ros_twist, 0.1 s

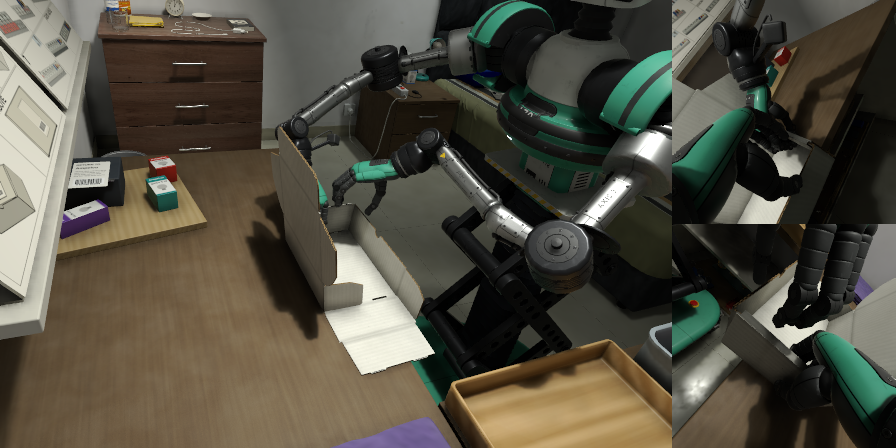R 504 -138 788, 0 -2 -100, -17 99 -2, 4, tips 14 40 123, 21 60 124, 4 58 123, -13 57 121, -28 60 108. L 418 -107 858, 22 -3 -98, -81 55 -20, 51, tips 15 -14 124, 21 -80 125, 4 -80 125, -12 -81 121, -28 -83 109. Base. Camera 823 692 1402, -34 -75 -56, -93 34 11

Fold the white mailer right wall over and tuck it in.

right_twist: {linear: {x: 0.000, y: 0.000, z: 0.000}, angular: {x: 0.00, y: 0.00, z: 0.00}}
right_gripper: {position: 0.000}
right_thumb: {thumb_x: 0.000, thumb_y: 0.000, thumb_z: 0.000}
right_index: {index_x: 0.000, index_y: 0.000, index_z: 0.000}
right_middle: {middle_x: 0.000, middle_y: 0.000, middle_z: 0.000}
right_ring: {ring_x: 0.000, ring_y: 0.000, ring_z: 0.000}
right_little: {little_x: 0.000, little_y: 0.000, little_z: 0.000}
left_twist: {linear: {x: 0.000, y: 0.000, z: 0.000}, angular: {x: 0.00, y: 0.00, z: 0.00}}
left_gripper: {position: 0.052}
left_thumb: {thumb_x: 0.000, thumb_y: 0.000, thumb_z: 0.000}
left_index: {index_x: 0.000, index_y: 0.000, index_z: 0.000}
left_middle: {middle_x: 0.000, middle_y: 0.000, middle_z: 0.000}
left_ring: {ring_x: 0.000, ring_y: 0.000, ring_z: 0.000}
left_little: {little_x: 0.000, little_y: 0.000, little_z: 0.000}
cmd_vel: {linear: {x: 0.000, y: 0.000}, angular: {z: 0.00}}
